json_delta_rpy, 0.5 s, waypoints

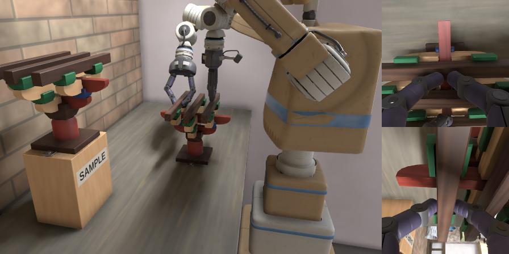R 401 15 196, -1 49 -87, -100 0 1, 13, tips 0 -15 146, 0 15 147. L 290 19 224, 0 0 -100, 1 100 0, 3, tips 0 10 146, 0 -10 147. Base. Camera 160 937 487, 20 -91 -37, -98 -22 1

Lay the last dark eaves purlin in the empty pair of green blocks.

{"right": {"position": {"x": -0.2, "y": 0.1, "z": -0.9}, "rotation": {"roll": -0.1, "pitch": 0.0, "yaw": 0.0}, "grip": 0.24, "thumb": {"thumb_x": 0.0, "thumb_y": -8.1, "thumb_z": 0.1}, "index": {"index_x": 0.0, "index_y": 8.7, "index_z": 0.1}}, "left": {"position": {"x": 0.2, "y": 0.2, "z": -0.1}, "thumb": {"thumb_x": 0.0, "thumb_y": -0.1, "thumb_z": -0.2}, "index": {"index_x": 0.0, "index_y": -0.5, "index_z": 0.2}}}
